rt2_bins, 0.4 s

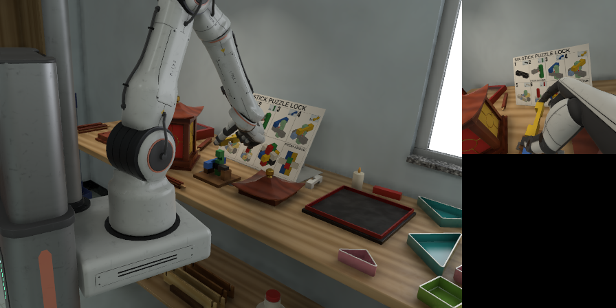R 539 346 160, -10 74 -67, 99 15 2, 60, tips 21 12 177, 22 122 178, 9 64 89, -14 61 79, -31 59 72. Base. Camera -270 -795 585, 55 77 -33, 82 -57 5

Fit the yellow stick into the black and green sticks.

0 118 124 84 118 128 137 171 128 128 128 128 128 128 128 128 128 128 128 128 128 128 128 128 128 128
